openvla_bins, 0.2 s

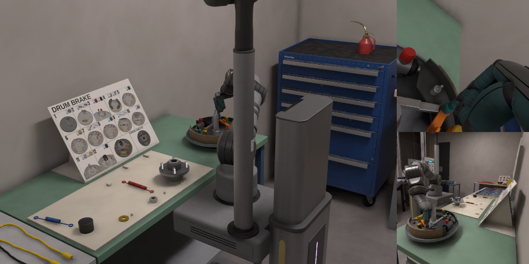R 92 -79 2109, 3 92 39, -46 -33 82, 0, tips 18 37 67, 15 39 104, 5 36 62. Base. Camera 1689, -3 -92 -38

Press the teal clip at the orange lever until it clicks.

129 132 128 128 128 128 0 128 128 128 128 128 128 128 128 128 128 128 128
